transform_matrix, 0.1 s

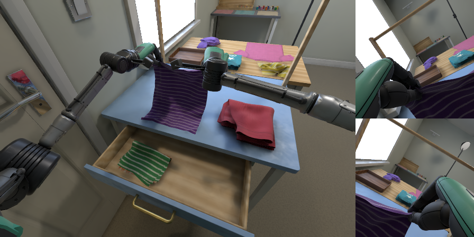R 711 61 1000, 62 13 -77, 78 -7 62, 0, tips 12 40 125, 17 49 125, 4 49 126, -13 47 122, -27 49 109. L 737 259 992, 59 -22 -78, -78 8 -62, 0, tips 14 -44 125, 22 -54 126, 4 -52 126, -13 -47 122, -28 -49 109. Base. Head 14 36. Camera 150 22 1276, 69 20 -69, 24 -97 -4
right matrix: -0.027 0.783 0.622 0.711 0.989 -0.071 0.133 0.061 0.148 0.618 -0.772 1.000; gripper: 0.000; thumb: 0.012 0.040 0.125; index: 0.017 0.049 0.125; middle: 0.004 0.049 0.126; ring: -0.013 0.047 0.122; little: -0.027 0.049 0.109
left matrix: -0.200 -0.780 0.593 0.737 -0.973 0.085 -0.216 0.259 0.118 -0.620 -0.776 0.992; gripper: 0.000; thumb: 0.014 -0.044 0.125; index: 0.022 -0.054 0.126; middle: 0.004 -0.052 0.126; ring: -0.013 -0.047 0.122; little: -0.028 -0.049 0.109
base: 0.000 0.000 0.000
head: 0.248 0.621

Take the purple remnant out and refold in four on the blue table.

right matrix: -0.022 0.805 0.593 0.729 0.989 -0.071 0.133 0.059 0.149 0.589 -0.794 0.988; thumb: 0.018 0.064 0.115; index: 0.019 0.036 0.120; middle: 0.005 0.042 0.122; little: -0.028 0.049 0.109
left matrix: -0.196 -0.799 0.569 0.755 -0.974 0.091 -0.208 0.257 0.114 -0.595 -0.796 0.980; thumb: 0.018 -0.069 0.115; index: 0.020 -0.040 0.120; middle: 0.004 -0.044 0.122
